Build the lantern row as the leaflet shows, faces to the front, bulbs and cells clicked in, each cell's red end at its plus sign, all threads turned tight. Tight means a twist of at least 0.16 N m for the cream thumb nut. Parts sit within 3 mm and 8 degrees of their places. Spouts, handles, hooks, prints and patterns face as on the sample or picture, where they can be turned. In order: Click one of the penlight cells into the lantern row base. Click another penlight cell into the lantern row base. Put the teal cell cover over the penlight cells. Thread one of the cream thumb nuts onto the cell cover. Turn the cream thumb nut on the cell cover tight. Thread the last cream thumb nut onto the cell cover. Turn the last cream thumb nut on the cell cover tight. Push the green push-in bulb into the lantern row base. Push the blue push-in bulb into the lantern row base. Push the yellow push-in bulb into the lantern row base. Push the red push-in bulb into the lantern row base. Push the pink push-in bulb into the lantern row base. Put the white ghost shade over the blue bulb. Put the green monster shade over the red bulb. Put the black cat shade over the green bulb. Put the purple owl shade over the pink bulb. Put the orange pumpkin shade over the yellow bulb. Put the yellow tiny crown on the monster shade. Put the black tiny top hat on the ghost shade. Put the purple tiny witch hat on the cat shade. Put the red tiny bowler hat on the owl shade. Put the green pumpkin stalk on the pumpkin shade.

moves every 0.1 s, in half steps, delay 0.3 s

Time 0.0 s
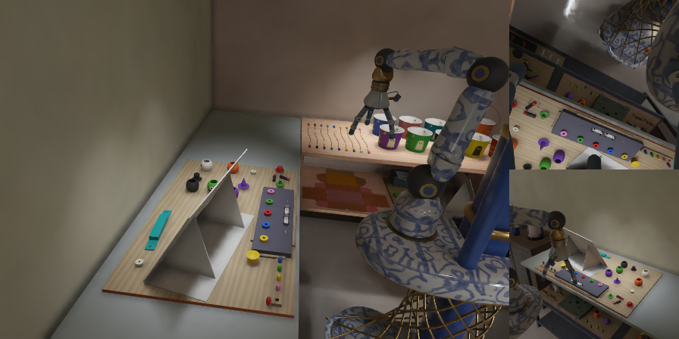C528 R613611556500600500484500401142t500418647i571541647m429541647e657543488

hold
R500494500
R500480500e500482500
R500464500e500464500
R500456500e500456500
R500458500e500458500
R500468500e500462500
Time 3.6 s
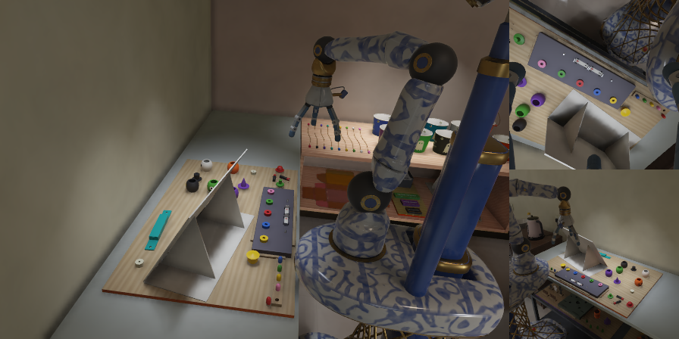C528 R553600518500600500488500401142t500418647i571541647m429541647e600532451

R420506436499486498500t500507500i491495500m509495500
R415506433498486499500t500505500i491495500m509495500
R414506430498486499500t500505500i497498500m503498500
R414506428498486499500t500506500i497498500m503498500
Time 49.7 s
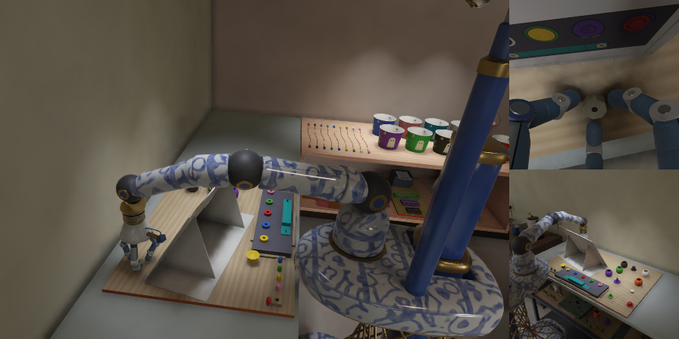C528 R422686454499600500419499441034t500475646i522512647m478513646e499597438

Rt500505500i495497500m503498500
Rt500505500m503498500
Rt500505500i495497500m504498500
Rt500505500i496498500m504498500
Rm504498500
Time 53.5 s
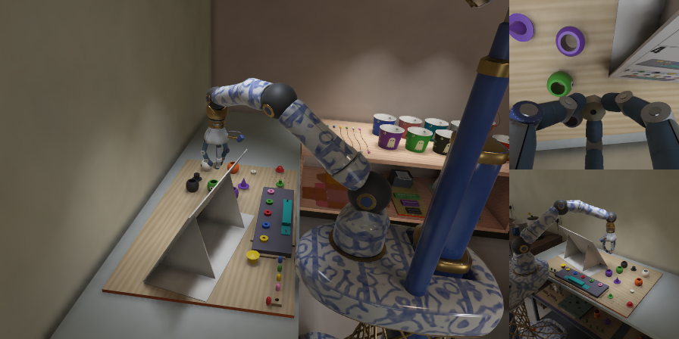C528 R477647548499600500433499426020t500482646i515508646m484509646e521564482

R604526498500494500500e537462494
R602530491500494500500
R601536487501494498500
R597540481501494498500
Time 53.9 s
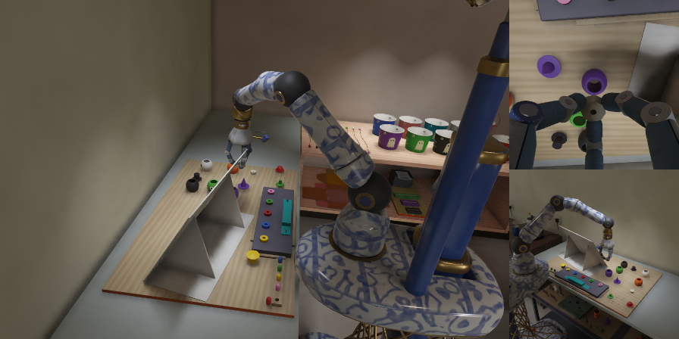C528 R499651551499600500436499423020t500482646i515508646m484509646e529556482

R596544477
R594546475501496498500
R592548474501494498500e524490509
R582546473500494500500
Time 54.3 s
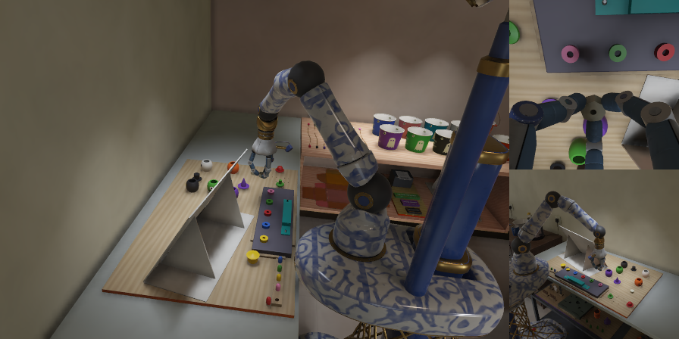C528 R521660548499600500439499421020t500482646i515508646m484509646e537550483

R571542476498496499500
R547538486
R520532495
R505520497501500498500t500509496m508493496
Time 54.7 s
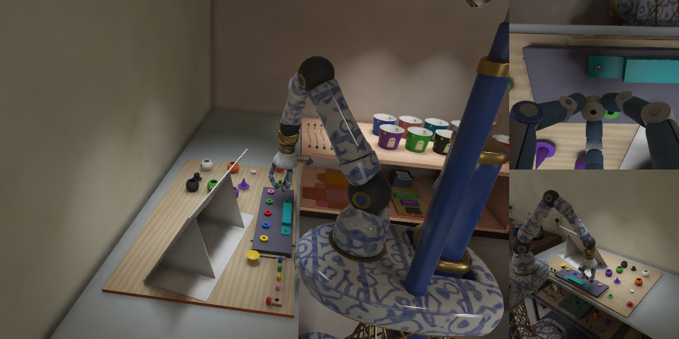C528 R538669543498600500442500419020t500482646i515508646m484509646e542548485

hold
hold
hold
R500508500t500508497i492494496m507495497
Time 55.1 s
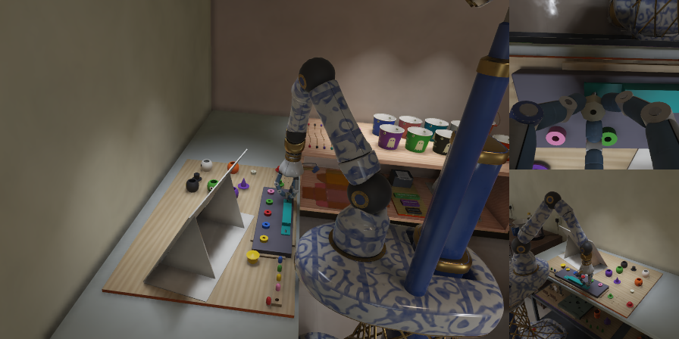C528 R542675541499600500442500418019t500482646i515508646m484509646e543550488

R502518499t500506498i494495497m505496498
R502520499
R500516500t500507497
R500508500m506496497
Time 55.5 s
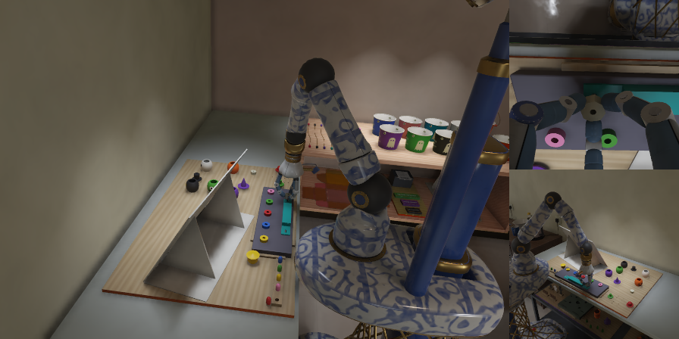C528 R542676541500600500442500418020t500482646i515508646m484509646e543550489

hold
hold
R500502500500530500500
R500502500500562500500e474510490
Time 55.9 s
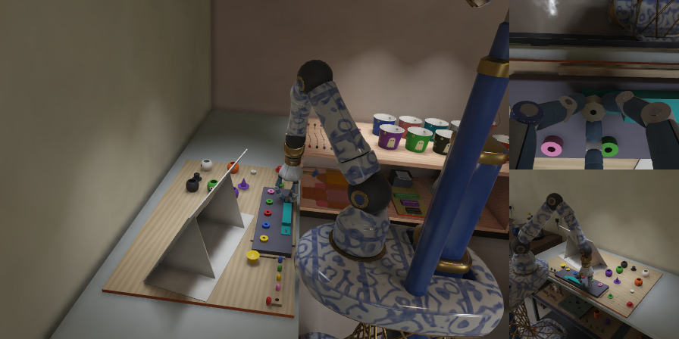C528 R542679541500600500442500418020t500482646i515509646m483509646e543552491

R500500500501586498500
R500500500499600498500t500508497i493493496m507494496
R502502501499604498500i491492495m508493495
R502502501499604498500t500509496m509492495
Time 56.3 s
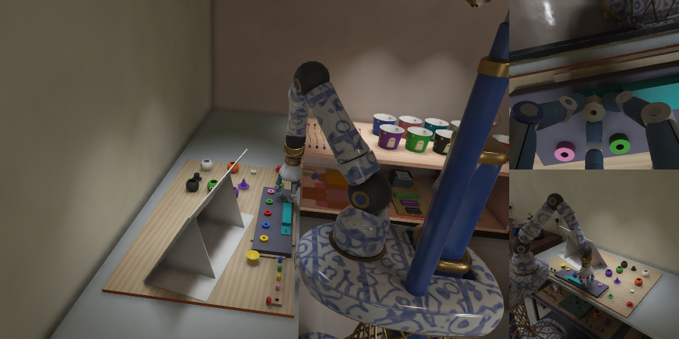C528 R542679541499600500421500439020t500482646i515509646m484510646e540553490

R502502501501606498500e460524487
R502502501501606498500
R502500501499604498500
R502502501498604499500e466528488
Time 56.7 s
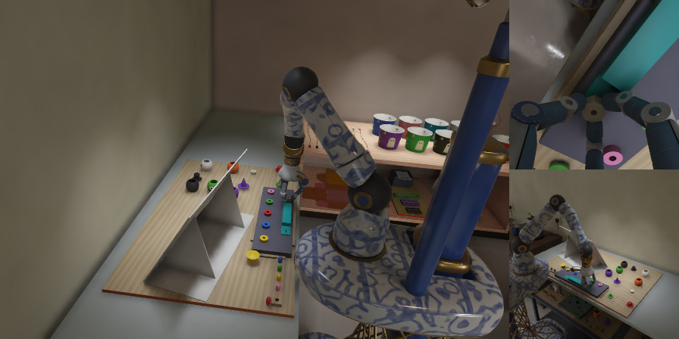C528 R542679541501600500401501513019t500483646i515509646m484510646e533556487

R502502501500606500500
R502500499499604498500
R504502499499604498500
R502502499499604498500e469530491
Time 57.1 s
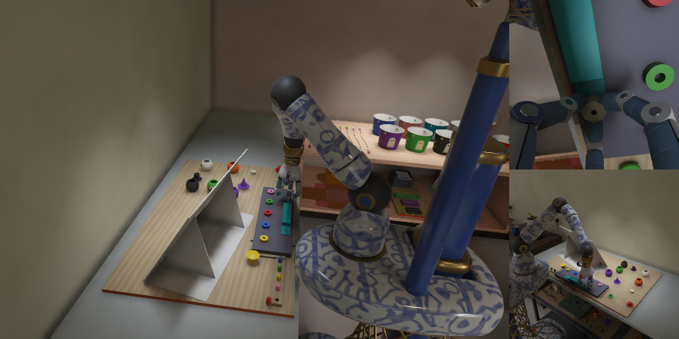C528 R542679541500600499439501579019t500483646i516508646m484510645e525561484

R502502499499606498500i489494495m507492496
R502502499499604498500
R502502499499606498500e477528492
R502502499499604498500
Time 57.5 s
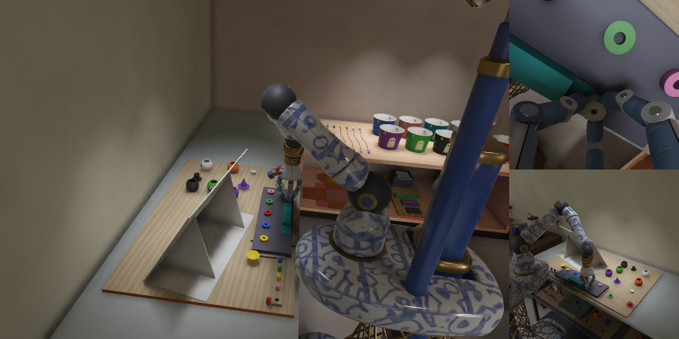C528 R542679541500600498512502599020t500482646i516508647m485510645e519567482

R502502499501604498500e479528492
R502502499501604498500
R502502499499604498500e481526493
R502502499498606499500
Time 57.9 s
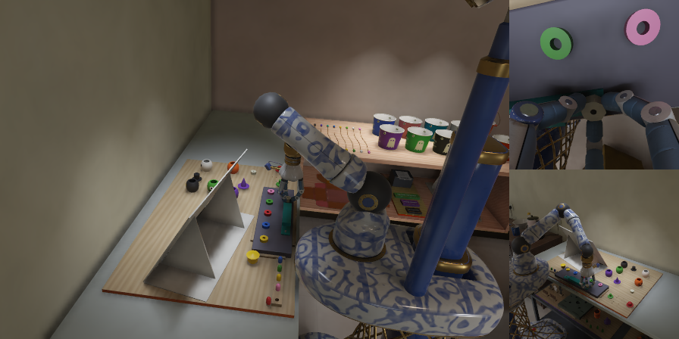C528 R542679542499600498579502561019t500482646i515508646m484509646e514573480

R501502498498604499500e483526493
R501502498499604498500
R501502498499606498500
R501502498499606498500e487524494
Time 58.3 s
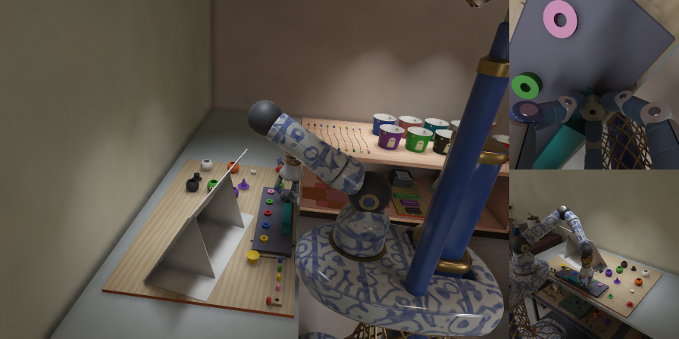C528 R542679541498600499597502478019t500482646i515508646m484509646e510579478

R500502500499604498500
R500502500498604499500e487524494
R500502500500604500500
R500502500499600498500
